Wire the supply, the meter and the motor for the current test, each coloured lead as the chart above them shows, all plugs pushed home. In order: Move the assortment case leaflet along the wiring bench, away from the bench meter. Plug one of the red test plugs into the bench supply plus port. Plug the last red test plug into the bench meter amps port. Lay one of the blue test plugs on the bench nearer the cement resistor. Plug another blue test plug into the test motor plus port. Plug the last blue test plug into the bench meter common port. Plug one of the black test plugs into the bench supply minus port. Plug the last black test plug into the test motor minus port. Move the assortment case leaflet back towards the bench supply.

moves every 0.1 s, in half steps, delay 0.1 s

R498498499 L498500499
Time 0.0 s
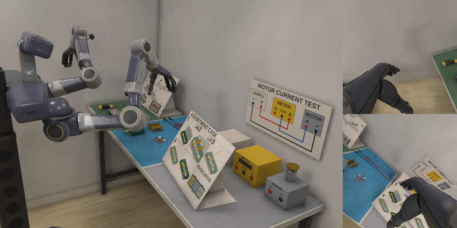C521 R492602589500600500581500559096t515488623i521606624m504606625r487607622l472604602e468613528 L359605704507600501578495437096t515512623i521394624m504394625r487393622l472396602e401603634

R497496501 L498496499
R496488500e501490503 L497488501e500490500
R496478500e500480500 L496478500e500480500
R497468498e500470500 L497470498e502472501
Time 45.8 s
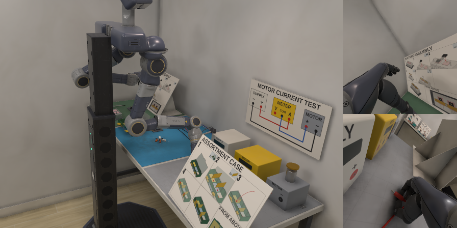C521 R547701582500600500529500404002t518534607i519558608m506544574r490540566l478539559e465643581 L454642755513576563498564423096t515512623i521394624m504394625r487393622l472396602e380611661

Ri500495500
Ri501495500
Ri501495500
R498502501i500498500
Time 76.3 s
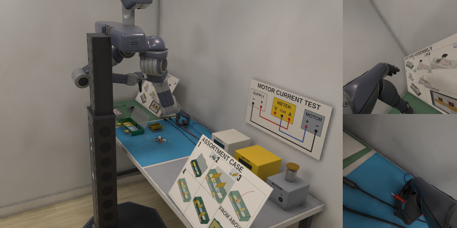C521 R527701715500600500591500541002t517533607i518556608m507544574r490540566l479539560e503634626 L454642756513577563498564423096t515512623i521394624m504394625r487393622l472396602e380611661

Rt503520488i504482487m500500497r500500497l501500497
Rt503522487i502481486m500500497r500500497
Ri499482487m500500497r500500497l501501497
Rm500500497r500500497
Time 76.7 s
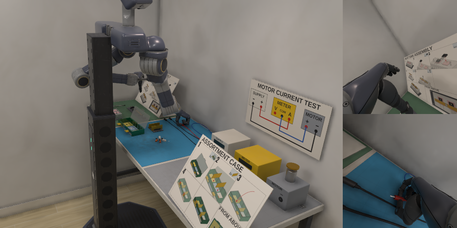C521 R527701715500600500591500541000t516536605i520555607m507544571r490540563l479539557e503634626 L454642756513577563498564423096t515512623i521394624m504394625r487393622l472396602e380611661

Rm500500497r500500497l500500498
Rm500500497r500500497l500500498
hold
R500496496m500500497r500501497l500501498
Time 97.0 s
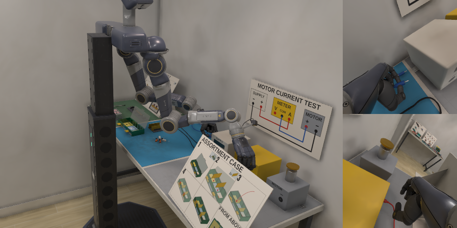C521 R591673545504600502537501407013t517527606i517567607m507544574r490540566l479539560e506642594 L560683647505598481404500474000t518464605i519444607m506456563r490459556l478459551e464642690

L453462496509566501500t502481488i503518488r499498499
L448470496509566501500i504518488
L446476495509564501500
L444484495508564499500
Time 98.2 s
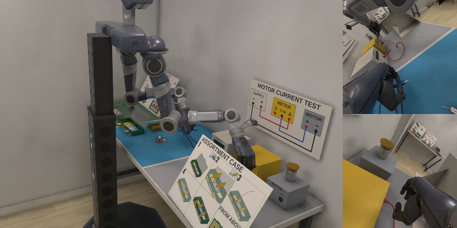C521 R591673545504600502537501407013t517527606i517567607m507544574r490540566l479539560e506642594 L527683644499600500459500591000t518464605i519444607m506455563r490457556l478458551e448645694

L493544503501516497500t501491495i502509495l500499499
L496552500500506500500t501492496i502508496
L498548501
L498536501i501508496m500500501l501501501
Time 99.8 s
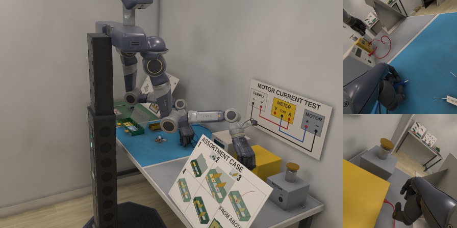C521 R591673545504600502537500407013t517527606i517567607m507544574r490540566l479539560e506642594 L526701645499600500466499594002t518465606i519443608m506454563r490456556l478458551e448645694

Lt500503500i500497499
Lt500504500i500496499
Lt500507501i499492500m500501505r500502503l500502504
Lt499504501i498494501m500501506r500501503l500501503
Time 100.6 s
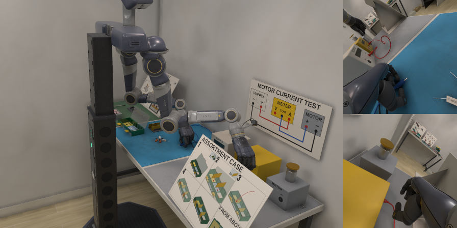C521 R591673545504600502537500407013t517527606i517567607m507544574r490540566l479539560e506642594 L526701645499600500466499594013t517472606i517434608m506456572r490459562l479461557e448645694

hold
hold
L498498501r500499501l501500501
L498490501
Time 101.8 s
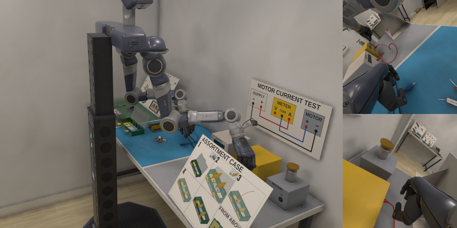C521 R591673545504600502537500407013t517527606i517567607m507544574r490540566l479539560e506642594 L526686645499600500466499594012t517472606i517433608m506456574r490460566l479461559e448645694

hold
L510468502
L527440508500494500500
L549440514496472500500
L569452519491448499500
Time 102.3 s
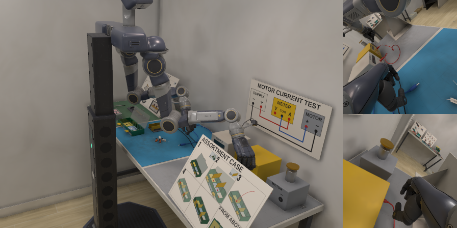C521 R591673545504600502537500407013t517527606i517567607m507544574r490540566l479539560e506642594 L531678646500600500461500592012t517472606i517433608m506456574r490460566l479461559e454643697

L574466521488436498500
L571480520488434498500
L568490521487434499500
L567498520484434498500
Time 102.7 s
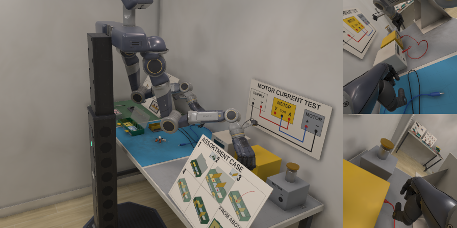C521 R591673545504600502537500407013t517527606i517567607m507544574r490540566l479539560e506642594 L547671650501600491423506564012t517472606i517433608m506456574r490460566l479461559e458643696

L567506520486432502500
L565512520487432505500
L564518518488434507500
L562528517489434509500
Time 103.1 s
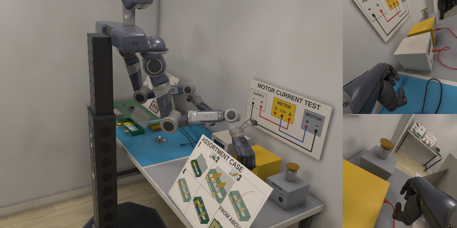C521 R591673545504600502537500407013t517527606i517567607m507544574r490540566l479539560e506642594 L563673654505598482402508516012t517472606i517433608m506456574r490460566l479461559e464641694

L556538515490438508500
L547546513494442507500
L528550510495452504500
L513546505496466502500
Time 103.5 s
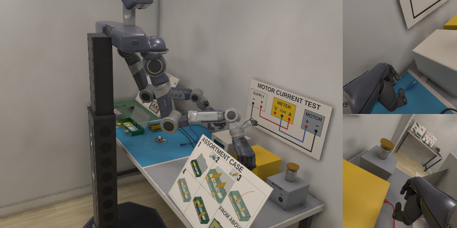C521 R591673545504600502537500407013t517527606i517567607m507544574r490540566l479539560e506642594 L575681656507597478404501471012t517472606i517433608m506456574r490460566l479461559e473638690

L502526504500482500500
L497508503
hold
hold
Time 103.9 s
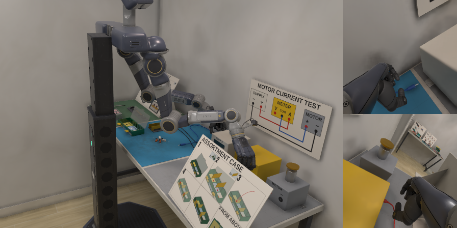C521 R591673545504600502537500407013t517527606i517567607m507544574r490540566l479539560e506642594 L577686657510597478408500460012t517472606i517433608m506456574r490460566l479461559e474637688

L500520494500498500500
L503542486
L504544483
L503538488499498498500
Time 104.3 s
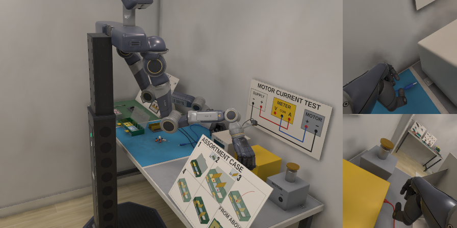C521 R591673545504600502537500407013t517527606i517567607m507544574r490540566l479539560e506642594 L577693655510597478409500459012t517472606i517433608m506456574r490460566l479461559e476636687

L501528491
L498520496
L499514498
L499512498
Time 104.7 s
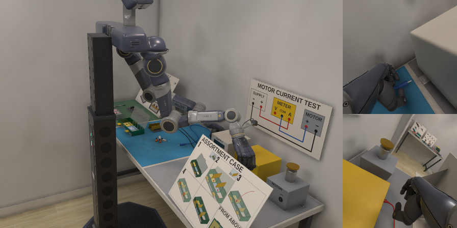C521 R591673545504600502537500407013t517527606i517567607m507544574r490540566l479539560e506642594 L578699653510597478409500458012t517472606i517433608m506456574r490460566l479461559e477636685

L499510498
L497508499
hold
hold
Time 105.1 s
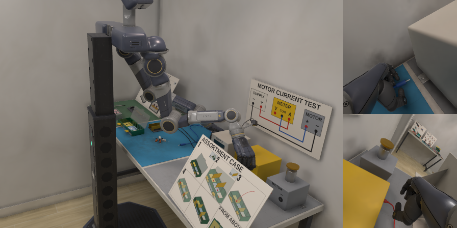C521 R591673545504600502537500407013t517527606i517567607m507544574r490540566l479539560e506642594 L578701653511597478409500458012t517472606i517433608m506456574r490460566l479461559e478635685

Lt500497501i500504500
Lt500496501i500505500
hold
Lt500497500i500505500
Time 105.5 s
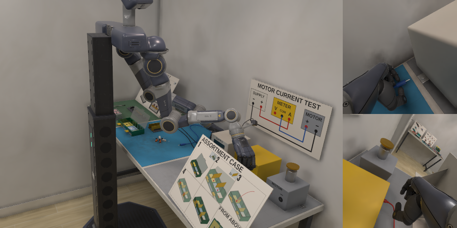C521 R591673545504600502537500407013t517527606i517567607m507544574r490540566l479539560e506642594 L578701652511597478409500458007t517469606i518437608m506456574r490460566l479461559e478635685

Li500505500
Lt500498500i500505500
L498502501t500497500i501505500
Li501505500
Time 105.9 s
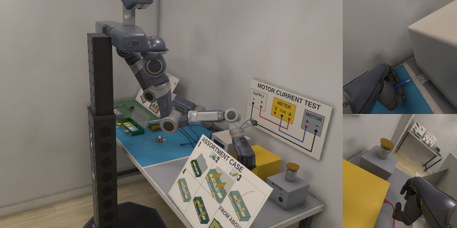C521 R591673545504600502537501407013t517527606i517567607m507544574r490540566l479539560e506642594 L578701652511597478409500458002t517467606i518443608m506456574r490460566l479461559e478635685

Lt501498499i501503498
Lt502489494i502510493m500500498r500500498l500500498
Lt502482489i503516488m500500497r500500497
Lt502480488i503518487m500500497l501500497
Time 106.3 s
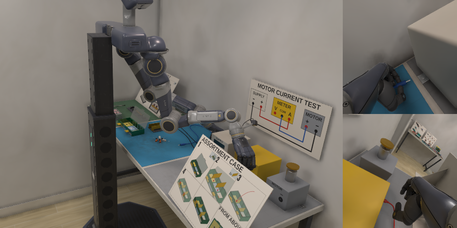C521 R591673545504600502537501407013t517527606i517567607m507544574r490540566l479539560e506642594 L578701652511597478409500458000t518465605i519445607m506456572r490460564l479461558e478635685

Lt502484492i503516491m500500497r500500497
Lt501488495i501512494m500500497r500500497l501500498
Lt501492497i501509496m500500497l500500498
Lt501489495i501511494m500500497r500500497l500500498
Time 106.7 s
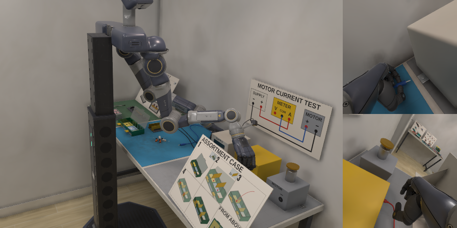C521 R591673545504600502537500407013t517527606i517567607m507544574r490540566l479539560e506642594 L578701652511597478409500458000t517465606i521445607m506456568r490460561l479460555e478635685

Lt502487493i500513492m500500497l500500498
Lt503484492i503515491m500500497r500499497l500499498
L496494502t503483490i503516489m500500497l500499498
L491462499500502500500t503481488i503518487e495502513
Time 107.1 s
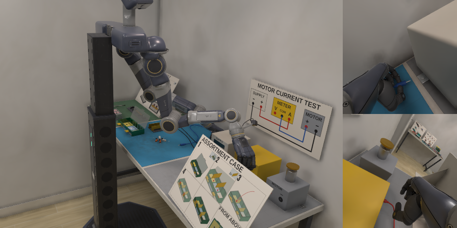C521 R591673545504600502537501407013t517527606i517567607m507544574r490540566l479539560e506642594 L578701652510597478409500458000t517465606i519445607m506456564r490459558l479460552e478635685

L487428495500510500500t503482489i504517488m500499498r500499499l500499499e487508521
L474414485503534497500t502485492i503514491l500499499
L458416477506558493500t503483490i504516489r499499499
L449426472507568491500t503481488i504518487r499499499
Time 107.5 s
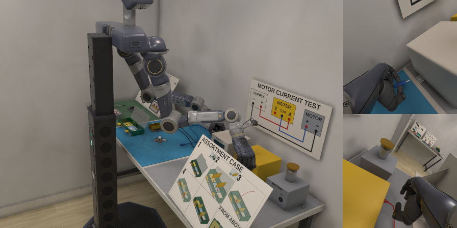C521 R591673545504600502537501407013t517527606i517567607m507544574r490540566l479539560e506642594 L573684649508597478402503482000t518465605i519445607m506455563r490458557l478459551e471639690

L445442467508570488500t503480488i504519487
L440456465509570485500r500499499
L437466464510570487500
L436476462512570488500t503480487
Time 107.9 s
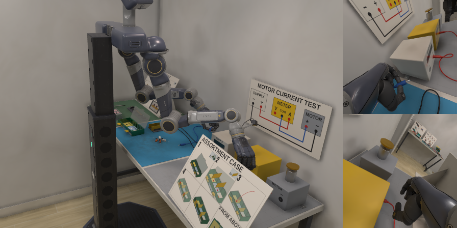C521 R591673545504600502537501407013t517527606i517567607m507544574r490540566l479539560e506642594 L560673641506598482407513534000t518465606i519445608m506455563r490458556l478458551e464641695

L435486460513570490500
L433494459513570495500
L433500459514570498500
L433510459513570501500
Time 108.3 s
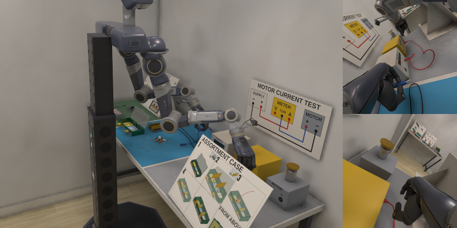C521 R591673545504600502537500407013t517527606i517567607m507544574r490540566l479539560e506642594 L545672633504599490439511578000t518464605i519445608m506455563r490457556l478458551e464641697

L434522461514570503500e535482511
L439538463512566503500e538482508
L448550470510560502500
L464552481505548502500t503482489i504517488r500499500
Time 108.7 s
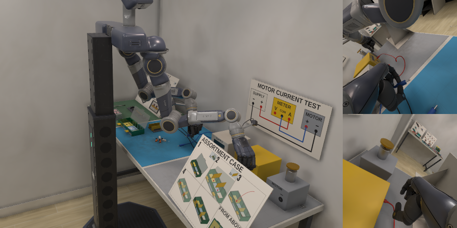C521 R591673545504600502537500407013t517527606i517567607m507544574r490540566l479539560e506642594 L532680625500600499484501599000t518464605i519445608m506455563r490457556l478458551e471638698

L481550491502534499500t503481488i504518487
L492552497502518499500t503480487
L496552500t502484491i503515490
L496546502t501489494i502511493m500499499r500499499l500499499
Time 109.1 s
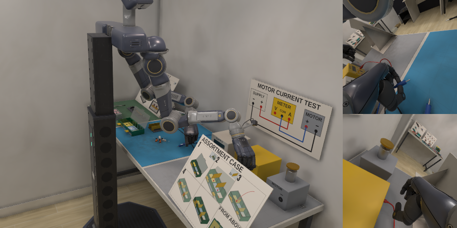C521 R591673545504600502537500407013t517527606i517567607m507544574r490540566l479539560e506642594 L530692623499600500501500600000t518464606i519445608m506455563r490457556l478458551e473637696

L496536502t501492496i501509495
L498526501r500500499
L498520501i501509495
L498514501
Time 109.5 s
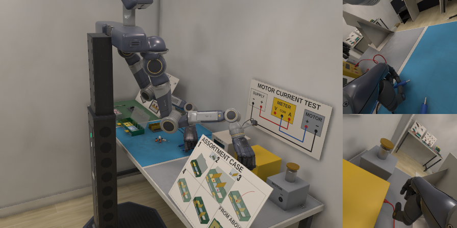C521 R591673545504600502537500407013t517527606i517567607m507544574r490540566l479539560e506642594 L530699623499600500500500600001t518465606i519445608m506454562r490456555l478457550e473637695

L498510501499500498500
L498508501
L498504501
Lm500501501r499500501l500501501
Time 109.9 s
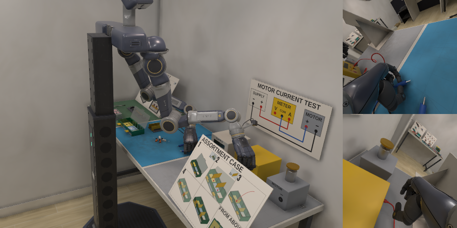C521 R591673545504600502537500407013t517527606i517567607m507544574r490540566l479539560e506642594 L530701623500600500500500600001t518465606i521445608m506454562r490456555l478457550e473637694

hold
L496500502
hold
Lt502494497i500507495
Lt501498499i500502499
Lt500501500i500499500
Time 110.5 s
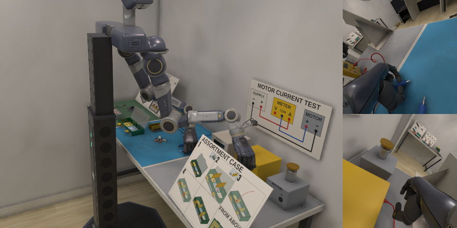C521 R591673545504600502537501407013t517527606i517567607m507544574r490540566l479539560e506642594 L530701623500600500500500600000t518465606i521445608m506455563r489457556l477458551e472637695

Lt500503500i500498500
Lt500504502i500497500
Lt500505502i500495500
Lt499507500i498491500m500501505r500500503l500500503
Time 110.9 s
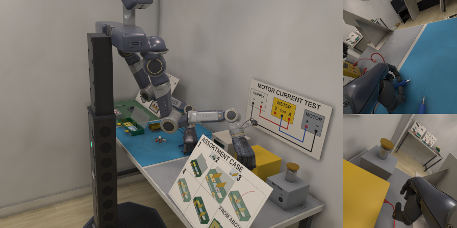C521 R591673545504600502537500407013t517527606i517567607m507544574r490540566l479539560e506642594 L530701623500600500500500600005t518469607i521441608m506455563r489457556l477458551e472638695

Lt499504499i497491500m500502507r501502506l501502505
Li498495500m500501509r501503507l502503504
Li498499500r500501504l501501504
Lt500499500m500500504r500500502l501500504
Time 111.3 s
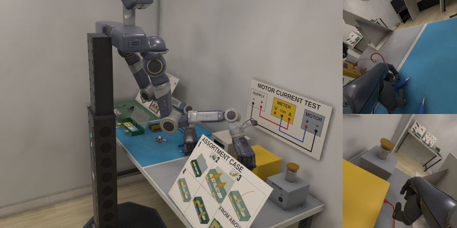C521 R591673545504600502537500407013t517527606i517567607m507544574r490540566l479539560e506642594 L530701623500600500500500600013t517473606i519433608m506457571r490459562l479461556e472638695

Lm500500502r500500502l500500503
Li499501500r500501503
Lr500500502
L499496503r500500501
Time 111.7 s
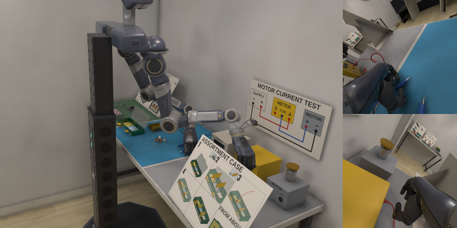C521 R591673545504600502537500407013t517527606i517567607m507544574r490540566l479539560e506642594 L530701623500600500500500600012t517473606i517434608m506457574r490459565l478461559e472638695

L499488503m500500501
L498478501
L497462499
L496448500
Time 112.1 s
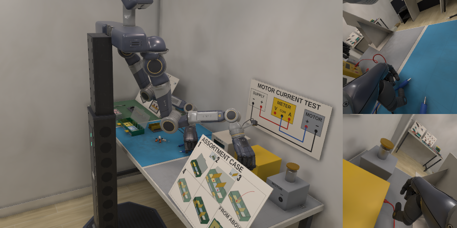C521 R591673545504600502537501407013t517527606i517567607m507544574r490540566l479539560e506642594 L530696623500600500500500600012t517472606i517434608m506457574r490459566l478461559e472637695

L498444501
L499450503
L498470501
L498490501
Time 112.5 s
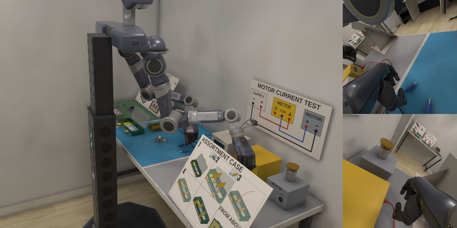C521 R591673545504600502537500407013t517527606i517567607m507544574r490540566l479539560e506642594 L530686623500600500500500600012t517472606i517434608m506457574r490459566l478461559e473637697

hold
hold
R481484521500480500500 L492466512
R463470546500460500500 L486434530500496500500
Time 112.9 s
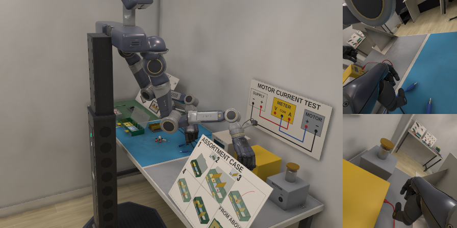C521 R590672547503600502543501410013t517527606i517567607m507544574r490540566l479539560e504643594 L530683624500600500500500600012t517472606i517434608m506457574r490459566l478461559e472637697

R448472563498446501500 L475424558497484497500e453514528
R441482571498436501500 L465424582493472494500e415528521
R440488573500432500500 L461432597494464492500
R443492572500432500500 L458444602493460490500
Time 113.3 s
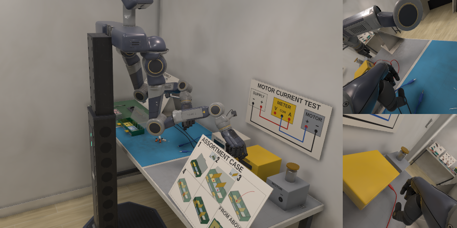C521 R578668562502600502579500439013t517527606i517567607m507544574r490540566l479539560e484646591 L523666641505600496481505598012t517472606i517434608m506457574r490459566l478461559e454643700

R447498566500432500500 L457452605493458488500
R450500562501430502500 L457458609495456487500
R450502562501430502500 L455462610496454486500
R450502562500432500500 L455466610496452486500
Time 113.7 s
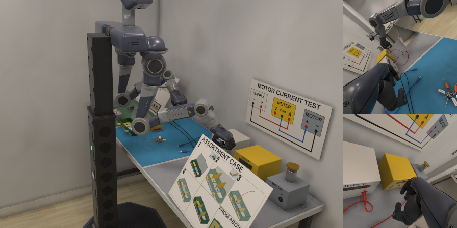C521 R566668577500600502599500488013t517527606i517567607m507544574r490540566l479539560e469644589 L515656665518598494450514585012t517472606i517434608m506457574r490459566l478461559e430645677

R451504560500432500500 L456470612498450486500
R451504560500432500500 L454472613501450487500
R452506561500432500500 L454472613502448488500
R452508561501432502500 L456474612502448490500
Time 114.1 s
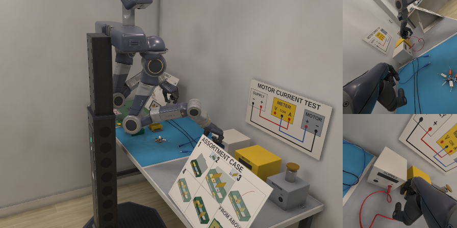C521 R556668590500600500592500539013t517527606i517567607m507544574r490540566l479539560e461642586 L505649690530596502423523560012t517472606i517434608m506457574r490459566l478461559e426640659

R452510561501430502500 L459476613502448495500
R451512560500430500500 L459476613503448497500e536506502
R450514562500432500500 L459476613503450497500e538512519
R449518565501432502500 L459478613502450499500
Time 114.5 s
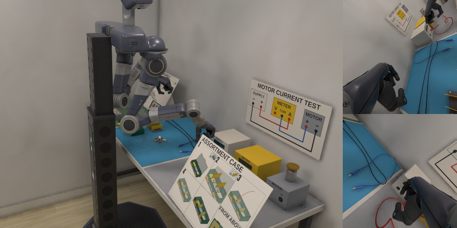C521 R545671604500600500559500581013t517527606i517567607m507544574r490540566l479539560e460642584 L496643716530594515407526526012t517472606i517434608m506457574r490459566l478461559e434641659

R447522566501432502500 L459478613501450502500
R447528566500432500500 L459478615500452500500
R450536562502436499500 L459480615500456500500
R454542556502442499500 L459480613501458502500
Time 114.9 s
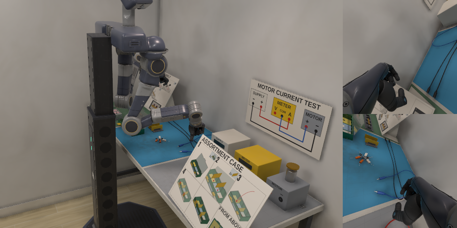C521 R534677619500600500511500599013t517527606i517567607m507544574r490540566l479539560e461642580 L487639742522594524404525490012t517472606i517434608m506457574r490459566l478461559e438645674

R467546540500454500500 L460480606503460501500
R481544521500466500500 L463482598502466499500
R492526508502482499500 L470484578502474499500
L478488555504482498500
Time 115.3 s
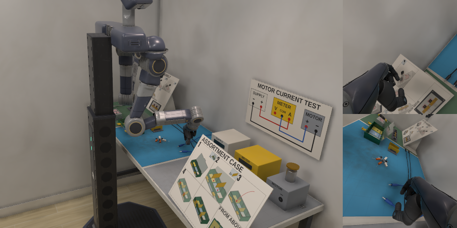C521 R529686625501600500484500599013t517527606i517567607m507544574r490540566l479539560e464643580 L479635764515594529409525466012t517472606i517434608m506457574r490459566l478461559e439646689

L488494527504490498500
L494498507
R498500496 L499498498
hold
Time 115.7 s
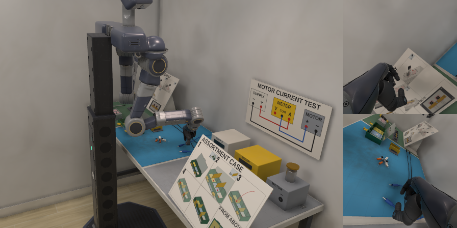C521 R529686625501600500484500599013t517527606i517567607m507544574r490540566l479539560e464643580 L477634768514594531411526462012t517472606i517434608m506457574r490459566l478461559e439646691

hold
hold
L498500496
L500500494
hold
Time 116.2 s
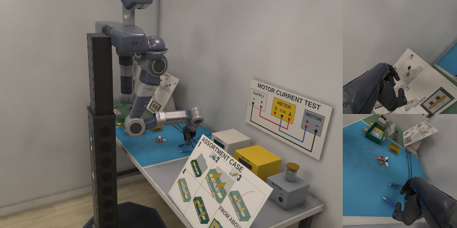C521 R529686625501600500484500599013t517527606i517567607m507544574r490540566l479539560e464643580 L478634767514594531411526462012t517472606i517434608m506457574r490459566l478461559e439646691

L499498498
hold
hold
R497522499498504501500
R498542496498508501500
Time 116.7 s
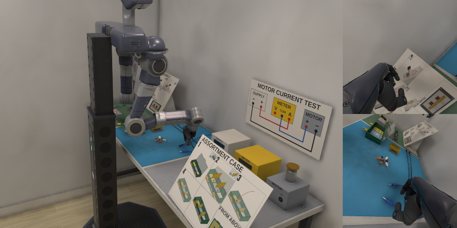C521 R529688625500600500486501599013t517527606i517567607m507544574r490540566l479539560e464642579 L478634767514594531411526462012t517472606i517434608m506457574r490459566l478461559e439646691

R498546494501508502500
R498540494502508499500
R497530497
R497520499500502500500
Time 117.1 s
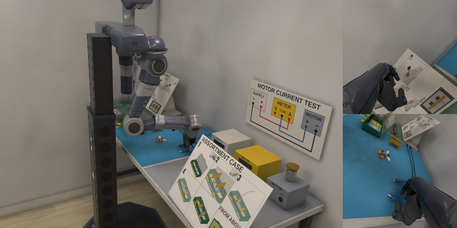C521 R529697624500600500491500600013t517527606i517567607m507544574r490540566l479539560e462642578 L478634767514594531411526462012t517472606i517434608m506457574r490459566l478461559e439646691

R499516498
R500514500
R499512498
R499508498
